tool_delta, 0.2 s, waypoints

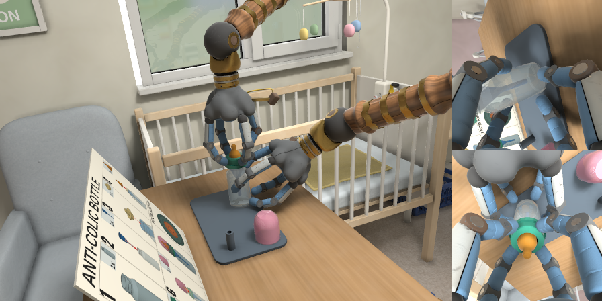R -17 348 815, 0 100 0, -88 0 -48, 44, tips 0 -31 179, 33 0 178, 0 32 179, -31 0 178. L 11 446 812, -81 57 12, 50 58 64, 66, tips 0 35 179, 46 2 185, -2 -51 186, -35 0 179. Camera 497, -4 38 93, 99 12 0

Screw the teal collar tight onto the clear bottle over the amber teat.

R500500501499499546485t501531482i459501474m500456472r538499477 L498502501499499500485t500500501i488496497m505512498r500500500
